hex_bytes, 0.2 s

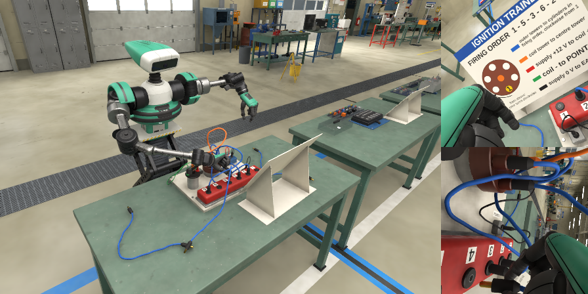R 73 777 1156, 77 63 -8, 10 -1 99, 2, tips 14 34 125, 20 58 126, 7 45 62, -10 43 55, -22 42 50. L 169 592 1405, -1 100 -1, -73 0 68, 16, tips 15 -25 124, 15 -68 125, 7 -44 74, -10 -41 66, -21 -39 60. Base. Camera 917, 2 48 88, 100 -4 0

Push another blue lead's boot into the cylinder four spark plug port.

800800800800800800FFF800800800800800800800800800800800800800800800800800800800800800D57800800800800800800800800800800800800800800800800800800
